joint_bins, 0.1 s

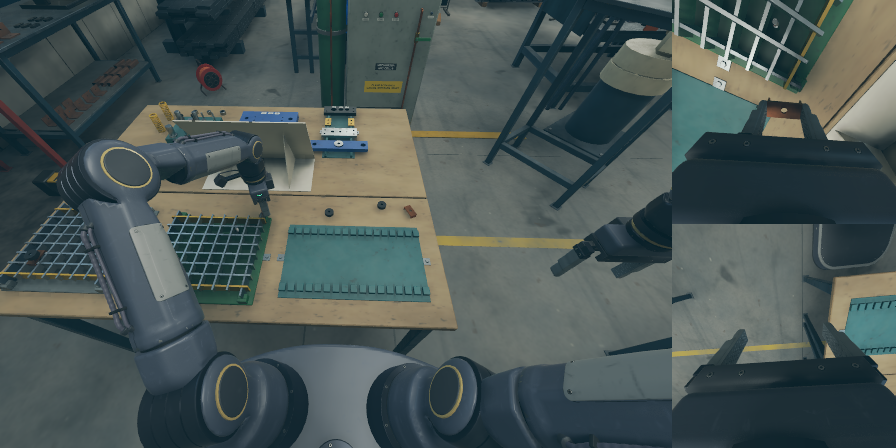R joints 21 -1 -19 98 -17 71 -36, 294 -488 259, 0 0 -100, 0 100 0, 110. L joints 12 48 17 75 -37 63 -50, 574 242 100, 0 0 -100, 93 38 0, 47. Torso joints 522. Base. Camera 47 2 723, 60 2 -80, 3 -100 0

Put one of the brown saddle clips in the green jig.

128 128 128 128 128 128 128 255 138 119 129 140 128 123 116 85 128 128 128 128
